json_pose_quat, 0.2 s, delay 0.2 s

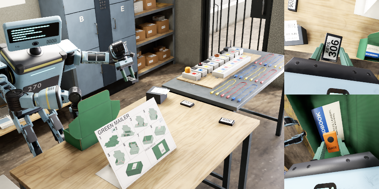R 596 -47 92, -2 6 -100, 100 1 -2, 39. L 561 376 239, 42 -1 -91, 0 -100 1, 51. Base. Camera 1947 -868 1021, -65 63 -44, 71 70 -5
{"right": {"position": [0.596, -0.047, 0.092], "rotation": [0.027, -0.704, -0.709, -0.016], "gripper": 0.039}, "left": {"position": [0.561, 0.376, 0.239], "rotation": [0.004, 0.976, 0.001, 0.218], "gripper": 0.051}, "base": [0.000, 0.000, 0.000]}

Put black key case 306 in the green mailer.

{"right": {"position": [0.593, -0.047, 0.037], "rotation": [0.027, -0.704, -0.710, -0.017], "gripper": 0.034}, "left": {"gripper": 0.046}}
